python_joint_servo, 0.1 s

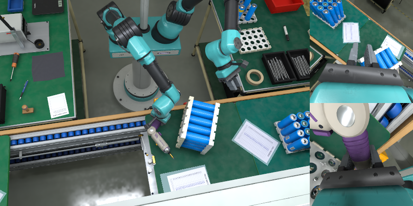R joints -26 55 83 -22 53 81, 679 25 908, -1 0 -100, -63 -77 0, 41. L joints -4 15 91 103 -45 76, 653 353 1216, 68 48 -55, 58 -82 1, 20. Camera 1180 -141 2257, -41 10 -91, 10 99 7
right.servo_j([-0.455, 0.960, 1.456, -0.387, 0.927, 1.406])
right.gripper.move(0.041)
left.servo_j([-0.079, 0.260, 1.597, 1.805, -0.789, 1.323])
left.gripper.move(0.020)

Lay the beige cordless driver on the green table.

right.servo_j([-0.430, 0.842, 1.588, -0.413, 0.896, 1.412])
right.gripper.move(0.031)
